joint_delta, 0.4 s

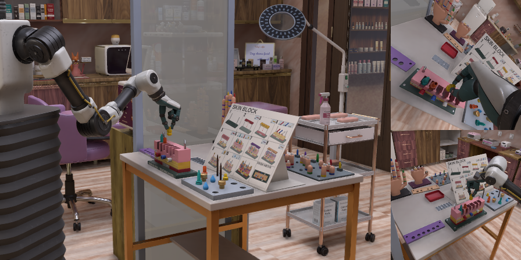R joints 26 10 91 -10 -86 30, 551 -348 187, 0 0 -100, 83 -56 0, 1, tips 15 35 124, 16 57 126, 7 44 64, -10 41 58, -22 41 52. Torso joints 438. Base. Camera -1363 -1357 588, 89 41 -19, 42 -91 0

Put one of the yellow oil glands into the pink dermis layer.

R489483459493557498499t500507498i501492497m500500500r500500500l501499501 B500500500
